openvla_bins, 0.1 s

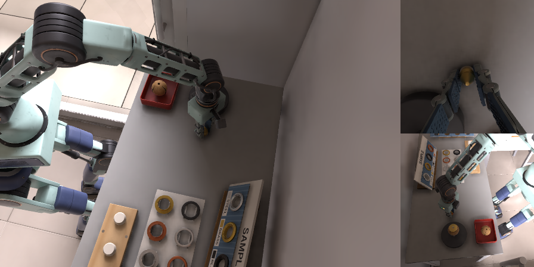R 13 -13 1053, -3 46 89, -72 60 -34, 23. Camera 952, 2 -46 -89

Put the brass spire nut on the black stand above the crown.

128 126 124 128 128 128 1
